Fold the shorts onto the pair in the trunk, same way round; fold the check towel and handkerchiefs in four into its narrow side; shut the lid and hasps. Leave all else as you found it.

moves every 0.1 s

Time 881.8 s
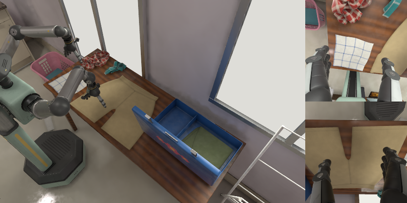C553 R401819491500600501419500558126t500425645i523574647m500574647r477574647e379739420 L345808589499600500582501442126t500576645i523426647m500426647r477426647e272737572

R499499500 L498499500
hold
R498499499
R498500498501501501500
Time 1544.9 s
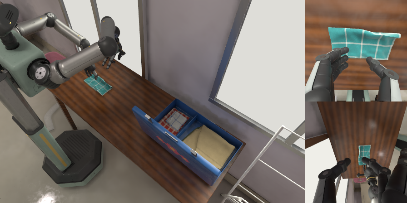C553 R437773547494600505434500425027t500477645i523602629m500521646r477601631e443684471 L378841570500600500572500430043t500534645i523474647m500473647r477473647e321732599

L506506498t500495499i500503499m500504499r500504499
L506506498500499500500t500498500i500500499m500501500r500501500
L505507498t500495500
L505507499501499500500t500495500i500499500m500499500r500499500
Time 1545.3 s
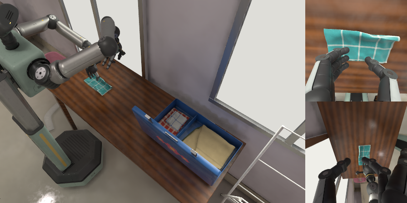C553 R437773546494600505434500425027t500477645i523602629m500521646r477601631e443684471 L381845569499600500573501431039t500531645i523474646m500474647r477474647e324734597

L505507498t500497499i500501500m500501499r500501499
L505507498t500492498i500504500m500504499r500504499
L504508499500499501500t500499500i500499500m500500501r500499500
L503509499t500500501m500499501
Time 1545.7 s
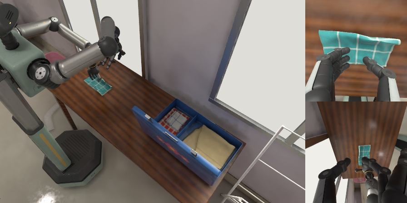C553 R437773546494600505434500425027t500477645i523602629m500521646r477601631e443684471 L384848569498600501573502432033t500526644i523476646m500476647r477476646e327736594

L502508499
L502506499
L501505499501499500500
L500505500
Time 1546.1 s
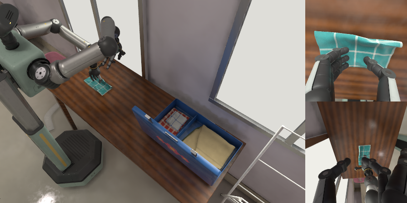C553 R437773546494600505434500425027t500477645i523602629m500521646r477601631e443684471 L385852568498600502574503433036t500528645i523474646m500475647r477474646e329739591

L499503500
L499502499
hold
hold
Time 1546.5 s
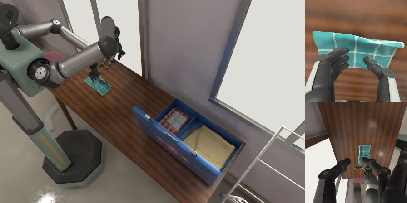C553 R437773546494600505434500425027t500477645i523602629m500521646r477601631e443684471 L385853568498600502574503433036t500528645i523474646m500475647r477474646e330740591

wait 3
L499498501
hold
L498499500
hold
hold
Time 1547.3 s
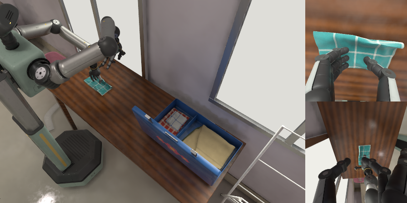C553 R437773546494600505434500425027t500477645i523602629m500521646r477601631e443684471 L385852568498600502574503433036t500528645i523474646m500475647r477474646e330739591

L499503500
L499508500
L498510500
L498508500
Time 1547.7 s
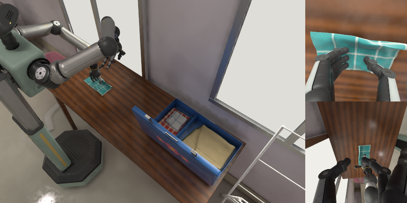C553 R437773546494600505434500425027t500477645i523602629m500521646r477601631e443684471 L385855569498600502574503433036t500528645i523473646m500475647r477474646e330741590

L498505500
hold
hold
hold
L499499500
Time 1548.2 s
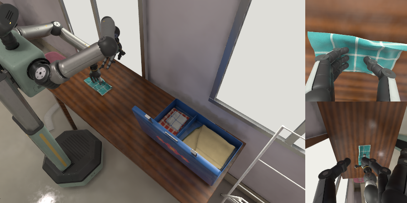C553 R437773546494600505434500425027t500477645i523602629m500521646r477601631e443684471 L385857569498600502574503433036t500528645i523473646m500475647r477474646e330742590

L499501500
L499503500
L498503499
L498502499
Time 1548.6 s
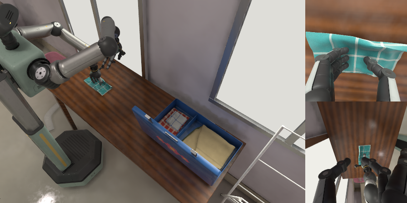C553 R437773546494600505434500425027t500477645i523602629m500521646r477601631e443684471 L385858568498600502574503433036t500528645i523473646m500475647r477474646e330743589

L499503500
L499503500
L498503500
L498503500
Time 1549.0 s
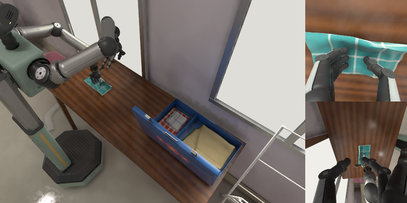C553 R437773546494600505434500425027t500477645i523602629m500521646r477601631e443684471 L385859568498600502574502433035t500528645i523473646m500475647r477474646e330744589

L498503500
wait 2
Lm500499499
L498503500t500497500i500503500m500504499r500503500
Lt500495500i500504500m500505500r500505500
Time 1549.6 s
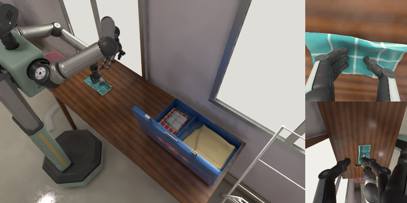C553 R437773546494600505434500425027t500477645i523602629m500521646r477601631e443684471 L385859568499600501574502433035t500527645i523474646m500475646r477474646e330744589

hold
Lt500496500i500504500m500504500r500505500
Lt500496500i500504500m500505500r500504500
Lt500496500i500504500m500505500r500505500
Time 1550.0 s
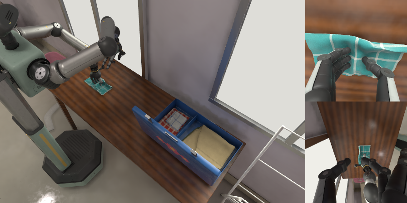C553 R437773546494600505434500425027t500477645i523602629m500521646r477601631e443684471 L385859568499600501574502433026t500523645i523479646m500480646r477479646e330744589

Lt500496500i500504500m500505500
Lt500496500i500504500m500505500r500504500
Lt500496500i500504500m500505500r500504500
Li500504500m500505500r500504500
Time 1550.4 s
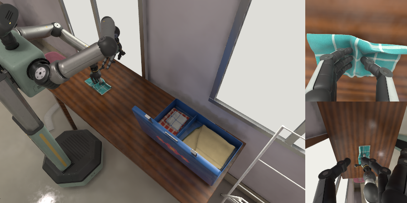C553 R437773546494600505434500425027t500477645i523602629m500521646r477601631e443684471 L385860568499600501574502433017t500519644i523483646m500485646r477484646e330744589

Lt500497500i500504500m500505500r500504500
Lt500497500i500504500m500505500r500504500
Lt500497501i500504500m500505500r500504500
Lt500497501i500504500m500504500r500504500
